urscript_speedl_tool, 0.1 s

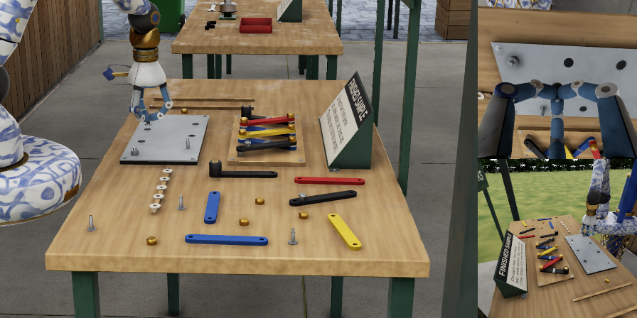R -220 559 1849, 0 100 0, 50 0 87, 3, tips 0 -10 132, 8 5 132, -8 4 132. Base. Camera 1491, 0 34 94, 100 0 0

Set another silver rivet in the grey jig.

speedl(in_tool([0.088, 0.019, 0.045, 0.00, 0.00, 0.00]), a=5)
rq_move(255)
set_thumb([0.000, 0.000, 0.000])
set_index([0.000, 0.000, 0.000])
set_middle([0.000, 0.000, 0.000])
set_base([0.000, 0.000, 0.00])
